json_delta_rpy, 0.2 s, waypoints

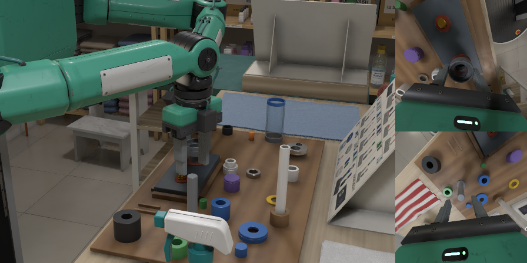R 592 -237 175, 0 0 -100, 45 89 0, 50. L 512 48 80, 0 0 -100, -84 55 0, 57. Base. Camera 860 -1105 619, -26 88 -39, 96 29 1

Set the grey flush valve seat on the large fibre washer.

{"right": {"position": {"x": -0.2, "y": -0.2, "z": 0.1}}, "left": {"position": {"x": 0.1, "y": -0.9, "z": -3.8}, "grip": 0.43}, "base": {"forward": 0.1, "left": 0.0, "turn_left": 0.0}}
